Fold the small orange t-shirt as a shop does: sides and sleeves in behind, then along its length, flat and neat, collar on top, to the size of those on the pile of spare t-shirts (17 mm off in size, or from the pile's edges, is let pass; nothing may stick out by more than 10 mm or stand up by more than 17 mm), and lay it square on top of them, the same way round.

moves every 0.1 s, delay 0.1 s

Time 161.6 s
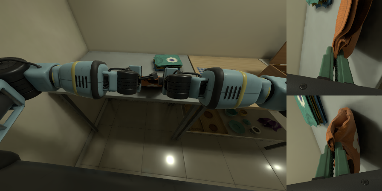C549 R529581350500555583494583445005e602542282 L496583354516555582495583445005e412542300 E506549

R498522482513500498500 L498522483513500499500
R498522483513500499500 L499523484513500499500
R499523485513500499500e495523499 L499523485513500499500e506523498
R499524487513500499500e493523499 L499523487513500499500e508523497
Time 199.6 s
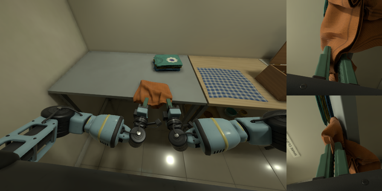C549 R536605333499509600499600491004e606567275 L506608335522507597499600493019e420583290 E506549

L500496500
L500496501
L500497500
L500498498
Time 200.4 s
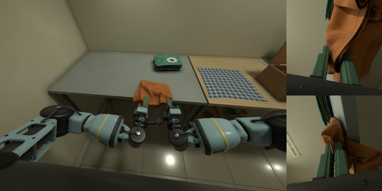C549 R536605333499509600499600491004e606567275 L506606334522507597499600493019e420583290 E506549

L499498497
L499498497
L499498497
hold
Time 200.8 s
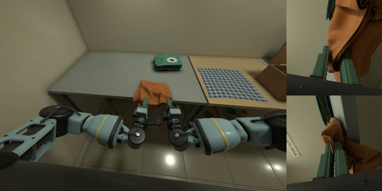C549 R536605333499509600499600491004e606567275 L506605332522507597499600493019e419583290 E506549

L500499500
hold
hold
hold
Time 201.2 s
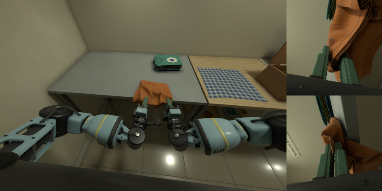C549 R536605333499509600499600491004e606567275 L505605332522507597499600493019e419583290 E506549

hold
hold
hold
hold
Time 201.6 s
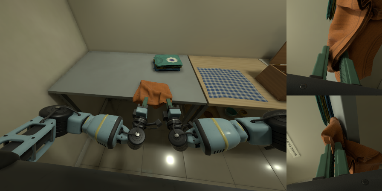C549 R536605333499509600499600491004e606567275 L506605332522507597499600493019e419583290 E506549

hold
hold
hold
L500501500500500500497
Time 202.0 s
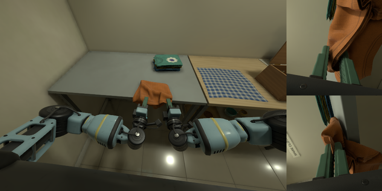C549 R536605333499509600499600491004e606567275 L506605332522507597499600493019e419583290 E506549

L500503500500500500491
L500503500
L500503500500500500495
L500503500500500500495
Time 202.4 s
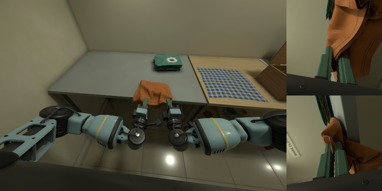C549 R536605333499509600499600491004e606567275 L506606332522507597499600493006e419583290 E506549

L500503500e501498501
hold
hold
L500500500500500500490
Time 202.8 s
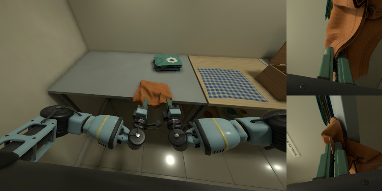C549 R536605333499509600499600491004e606567275 L505607332522507597499600493006e420583290 E506549

hold
hold
hold
R500496501498500500500 L500496501498500500500
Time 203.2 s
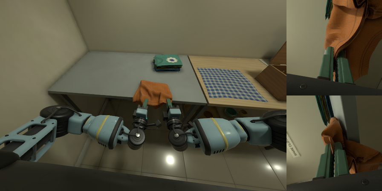C549 R536605333499509600499600491004e606567275 L506607332522507597499600493005e420583290 E506549

R500491501496501500500 L499492501496500500500
R500486500494501500500 L498486503493499501500
R499482500492500501500 L497482504491499502500
R498478500490500501500 L497477506489499502500
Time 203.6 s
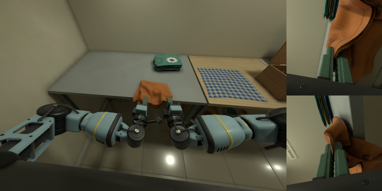C549 R536601333500516599499599484004e607564275 L505602333521515597499599485005e419581291 E506549

R497475500488500501500e505474503 L497475508487498501500e497479510
R497475502488500501500e505472504 L497474510486499501500
R498475505487500501500e504473503 L496475511487500502500
R498475509487500501500e503474502 L496475513487500502500
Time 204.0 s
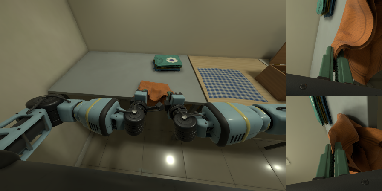C549 R535592333500531595497595470004e609554276 L504593336519531593497595469005e417573295 E506549

R498475514487500501500e501473502 L497475515487500501500
R498476519487500501500e498474503 L497476517487500501500
R498478521488500502500e497477503 L497478518488500501500
R498480522488500502500 L497479519488501501500
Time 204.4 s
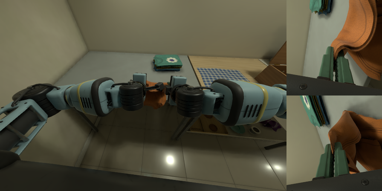C549 R534580340499550586495586450004e610543277 L502581344518550585495586450005e416563298 E506549

R499481521488500501500 L498481520488501501500
R499482522488500501500 L498482521488500501500
R499482524488500501500 L498482523488500502500
R499483525488500501500 L498483525488500501500
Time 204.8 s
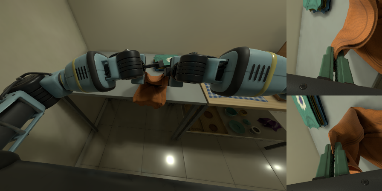C549 R534571350498565576494576435004e607534279 L501572353517565574494576435005e417554300 E506549

R498485526489500502500 L498485526489500501500
R498489527491500501500 L498489526491500501500
R499493527492500501500 L498493526492500501500
R499497527494500501500e480495509 L498497527493500500500
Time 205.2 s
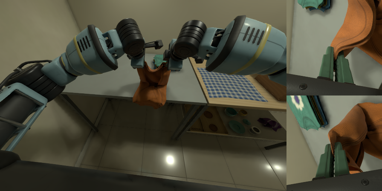C549 R533566362497576565493564424004e599530283 L500567365516576563492565424005e422548302 E506549

R498499527495500500500 L498498528495500500500e513489502
R498500528496500500500 L498500528496500501500e516489502
R498500527497500500500 L498499527497500501500
R499502524498500500500 L499501524497500500500
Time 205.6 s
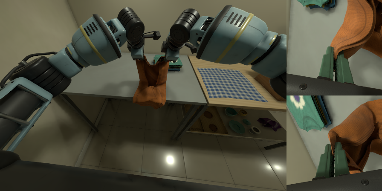C549 R532565374496581559492558419004e589528287 L499566377515581557492558419005e429543304 E506549

R499499521499500500500 L498499521
R499499516 L498500515
R499500511 L499500510500500500500
L500499506
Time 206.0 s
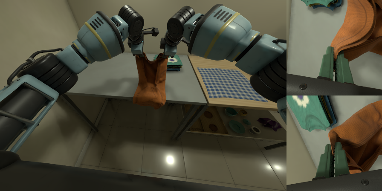C549 R531565382496582557492557418004e580529289 L498566385516582555492557418005e436541304 E506549

R500500501
L500500500
R500500500499500500500
hold
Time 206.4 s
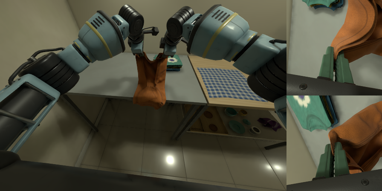C549 R531565383496582557492557418004e578530290 L498566386516582555492557418005e437541304 E506549

hold
hold
hold
L500500499
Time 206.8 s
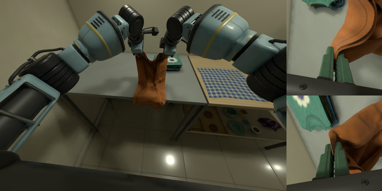C549 R531565383496582557492556418004e578530290 L498566386516582555492557418005e437541304 E506549

R501500499 L501500499 B501501500
R501500498 L501500498 B502501500
R501500498 L501500498 B503501500
R501500498 L501500498 B503502500
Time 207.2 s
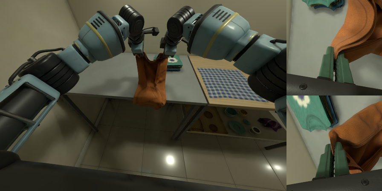C549 R532565383496582557492556418004e579530290 L499566386516582555492557418005e437541304 E506549

R502500497 L502500496 B503502500
R502500495 L502500495 B503503500
R503500495 L503500495 B504503500
R503500495 L503500495 B505503500
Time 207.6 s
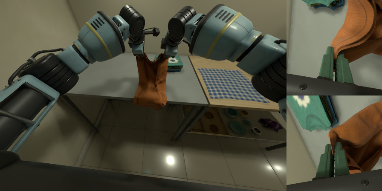C549 R533565381496582557492557418004e581530289 L499566384516582555492557418005e436541304 E506549

R503500494 L503501495 B506504500
R504500493 L504500494 B506505499
R503500493 L504500493 B507505499
R504500492 L504500492 B507505500
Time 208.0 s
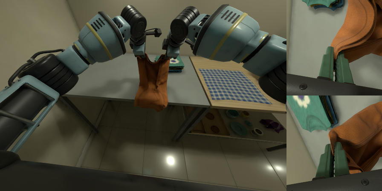C549 R534565378496582557492556418004e584529288 L501566382516582555492557418005e436542304 E506549

R505500493 L504501492 B508505500
R505500492 L505500491 B508505500
R505500491 L505500491 B508506500
R506500490 L505500490 B509506500
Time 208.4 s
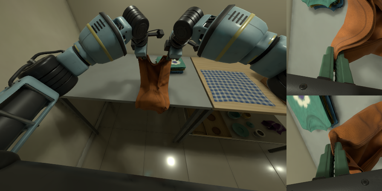C549 R536565375496582557492557418004e589529286 L503566378516582555492557418005e435542303 E506549

R505500489 L505500489 B510507500
R506501489 L506501490 B510507499
R506501489 L506501489 B510507499
R506500488 L506500488 B511508500
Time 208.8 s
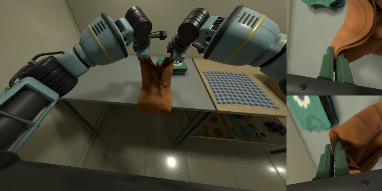C549 R538565370496582557492557418004e594530285 L505566374516582555492557418005e435543304 E506549

R507500488 L506500488 B511508500
R506500489e513496493 L506501488 B512508500
R507500488 L507500487 B512508500
R508500487 L508499487 B512508499
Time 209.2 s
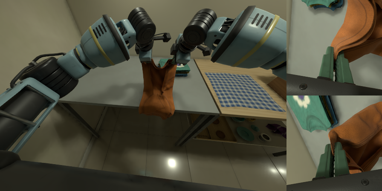C549 R541565365496582557492557418004e600529281 L508566368516582555492557418005e435544303 E506549

R508501486 L508500487 B512509499
R508500486 L508500486e502497500 B513509500
R507500486 L507500486 B513509500
R508500486 L507500486 B513509500
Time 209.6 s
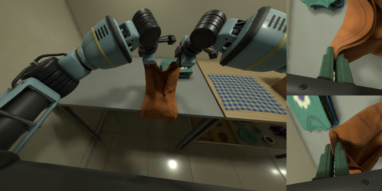C549 R545565359496582557492557418004e606529278 L512566362516582555492557418005e436544303 E506549

R508501486 L508501485 B514510499
R508500485 L509500485 B514510499
R508500486 L508500486 B514510500
R508500485 L508500485 B514509500
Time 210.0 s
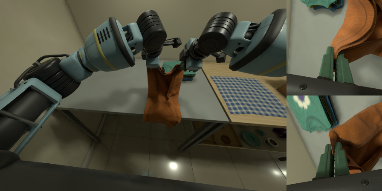C549 R548565353496582557492557418004e611529275 L515566356516582555492557418005e437544304 E506549

R508500485 L508500485 B514509499
R509500485 L509501485 B514510499
R509500485 L508500484 B514510500
R508500485 L508500484 B514510500
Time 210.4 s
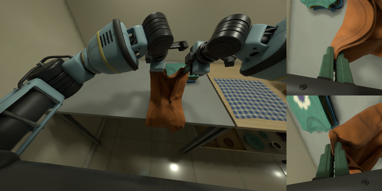C549 R552565346496582557492557418004e617530271 L519566349516582555492557418005e439545303 E506549

R508500484 L509500485 B514510500
R509500484 L509500485 B515510499
R508500485e511497488 L508500485 B515510499
R508501485 L508501485 B514510500
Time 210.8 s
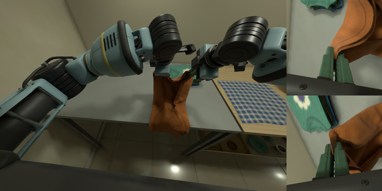C549 R556565339496582557492557418004e622530266 L523566342516582555492557418005e442545303 E506549

R508500485 L508500485 B514510500
R509499485 L508500484 B514510500
R509500485 L508501485 B514510499
R508501486 L508501486 B514510499
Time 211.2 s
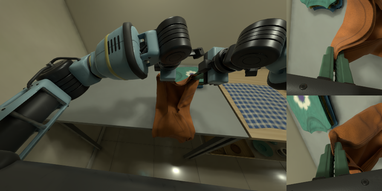C549 R560565332496582557492557418004e627529261 L526566335516582555492557418005e445545303 E506549

R508500486 L508500485 B514509500
R508500486 L508500485 B513509500
R508500486 L509500486e509495499 B513509500
R507500486 L507500486500500501500 B513509499
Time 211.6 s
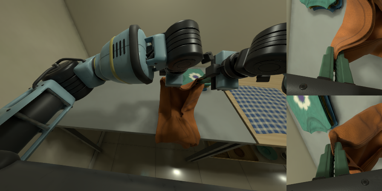C549 R563565326496582557492556418004e631530255 L530566329516582555492556418005e448545302 E506549

R507500486 L507499487 B512509499
R507500487 L507500487 B512509500
R507500487 L507500487 B512508500
R507500488 L507501488 B512508500
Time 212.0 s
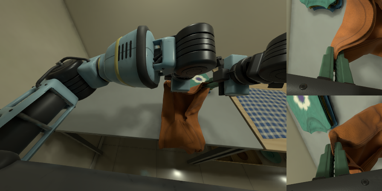C549 R566565321496582557492557418004e634531251 L533566324515582555492557418005e452544303 E506549

R507501488 L507501488 B511508499
R506500488 L506500488 B511508499
R506500488 L506500488 B511507500
R507500489 L506500489 B510507500
